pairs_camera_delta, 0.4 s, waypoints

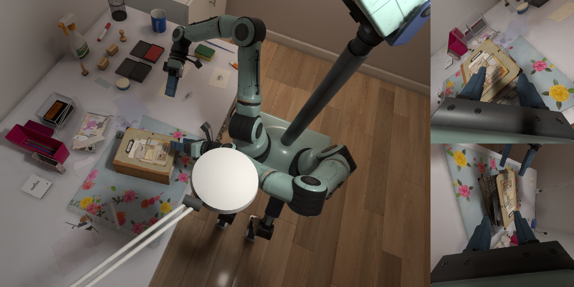R -178 -199 1130, -23 97 6, -3 6 -100, 44. L -135 0 1090, -81 -17 56, 58 -15 80, 60. Camera 1104, 10 -48 -87

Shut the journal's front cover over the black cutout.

R: position x=+0 y=+0 z=+0 | L: position x=+45 y=+3 z=-48 rotation rx=+0.0 ry=+0.1 rz=+0.0
